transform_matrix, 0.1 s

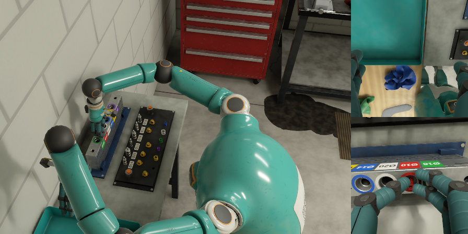R 587 -135 116, 0 2 -100, -6 100 2, 4, tips 0 -8 144, 12 16 146, -12 11 145. L 469 257 335, 0 0 -100, 0 -100 0, 126, tips 0 75 145, 12 -74 147, -12 -74 147. Base. Camera 42 757 1305, 17 -65 -74, -97 -24 -1
right matrix: -0.998 -0.055 -0.002 0.587 -0.056 0.998 0.018 -0.135 0.001 0.018 -1.000 0.116; gripper: 0.004; thumb: 0.000 -0.008 0.144; index: 0.012 0.016 0.146; middle: -0.012 0.011 0.145
left matrix: 1.000 0.000 0.001 0.469 0.000 -1.000 -0.002 0.257 0.001 0.002 -1.000 0.335; gripper: 0.126; thumb: 0.000 0.075 0.145; index: 0.012 -0.074 0.147; middle: -0.012 -0.074 0.147
base: 0.000 0.000 0.000

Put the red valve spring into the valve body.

right matrix: -0.998 -0.055 -0.002 0.587 -0.055 0.998 0.018 -0.135 0.001 0.018 -1.000 0.116; gripper: 0.001; thumb: 0.000 -0.006 0.143; index: 0.012 0.016 0.147; middle: -0.012 0.009 0.144
